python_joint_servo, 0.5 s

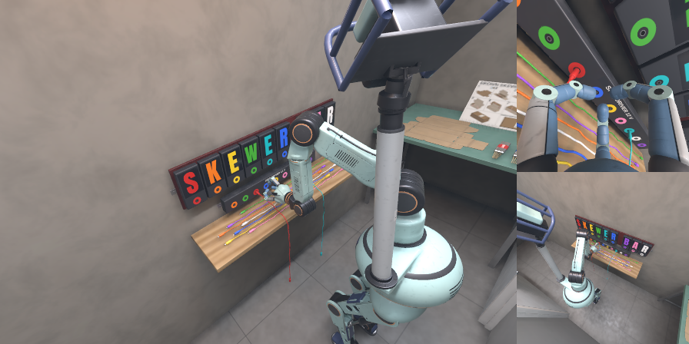R joints -24 48 131 26 -89 62, 518 130 914, 99 -4 -15, 3 -89 46, 23, tips 0 -20 132, 17 9 132, -17 10 132. Torso joints 271. Base. Camera -244 711 1661, 68 -47 -56, -62 -78 -10
arm.servo_j([-0.417, 0.832, 2.290, 0.462, -1.546, 1.085])
arm.gripper.move(0.023)
arm.move_thumb(0.000, -0.020, 0.132)
arm.move_index(0.017, 0.009, 0.132)
arm.move_middle(-0.017, 0.010, 0.132)
torso.move(0.271)
base.move(0.000, 0.000, 0.000)

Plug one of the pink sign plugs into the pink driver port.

arm.servo_j([-0.170, 0.631, 2.309, 0.382, -1.081, 1.171])
arm.move_index(0.017, 0.010, 0.132)
arm.move_middle(-0.018, 0.010, 0.132)
